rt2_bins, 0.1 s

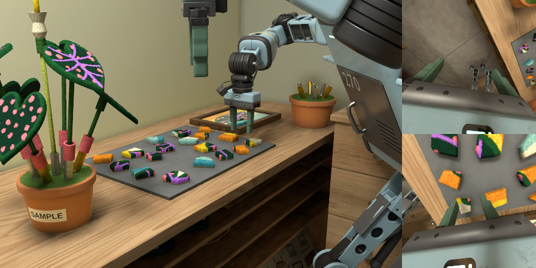R 336 -354 72, 1 1 -100, 72 -69 0, 51. L 509 303 375, 0 0 -100, 0 -100 0, 110. Base. Camera 547 1002 470, -6 -96 -29, -100 6 -2

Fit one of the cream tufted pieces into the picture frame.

0 128 128 128 128 128 128 136 128 128 128 128 128 128 0 119 127 126
